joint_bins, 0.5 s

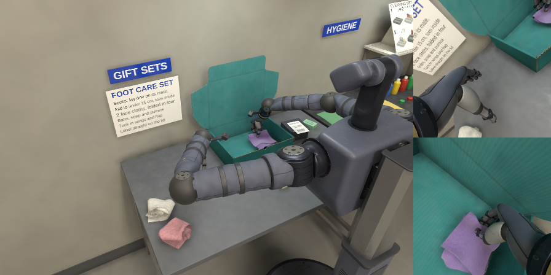R joints 78 9 -102 43 -102 54 -139, 696 -93 842, -26 0 -97, 97 1 -26, 5, tips 20 41 123, 20 62 126, 4 60 125, -13 55 122, -28 56 109. L joints 75 78 -86 115 61 -51 37, 512 342 964, 0 1 -100, -99 16 0, 96, tips 15 13 123, 21 -106 124, 4 -106 125, -13 -107 121, -27 -101 104. Torso joints 722. Base. Camera -423 731 1809, 74 -33 -58, -43 -90 -3

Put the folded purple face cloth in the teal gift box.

128 130 127 131 125 125 132 0 128 128 128 128 128 128 128 128 128 128 128 128 128 128 128 128 128 128 128 128 128 128 255 128 128 128 128 128 128 128 128 128 128 128 128 128 128 128 128 128 128 128
